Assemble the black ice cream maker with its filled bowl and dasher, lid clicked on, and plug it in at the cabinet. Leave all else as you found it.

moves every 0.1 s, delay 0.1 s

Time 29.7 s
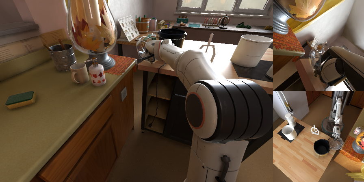C537 R529587454512584553478450584000t521554676i533575678m502573677r486558583l470558575e540539291 E500538

R499481493500500503500
R499481494500500503500t503537483m497483490r500502498l500501499
R499488497
hold
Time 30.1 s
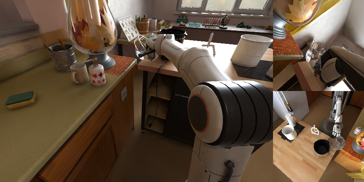C537 R528580452508585552480450584000t520554676i532573678m508574678r486560580l469559573e540538288 E500538

hold
R501499499501499501500
Ri497483492m502481489
R501498499501500500500
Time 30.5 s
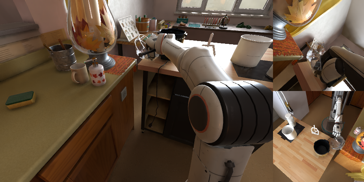C537 R528580452507585553479450584000t520553676i532573678m505573677r486560579l469560572e540538288 E500538

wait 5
R501499499
hold
hold
hold
R499498497500500504500
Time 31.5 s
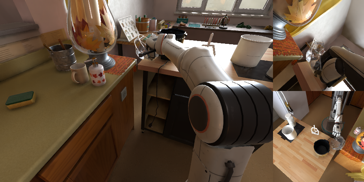C537 R528580452507585553479449584000t520554676i532573677m508574677r486560579l469560572e540538288 E500538

R497498496501499508500
R497497495501499509500
R497496495501499509500
R496495495501498510500
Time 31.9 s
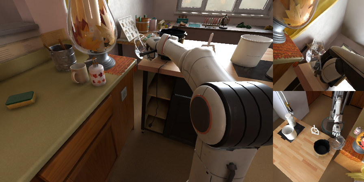C537 R526580451498585553484447583000t520554676i532573677m508573677r486560579l469560572e541537286 E500538

R496497495500498510500
R496497494500499510500
R496497494501499510500
R495497494501498512500
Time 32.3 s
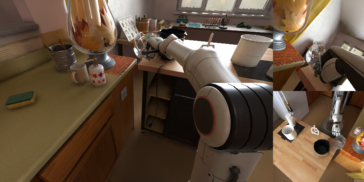C537 R523579449485583553490445583000t520554676i532573677m508573677r486560579l469560572e542537285 E500538

R494499494500498513500
R493499492499498514500
R492501491499497516500
R491500492500497518500
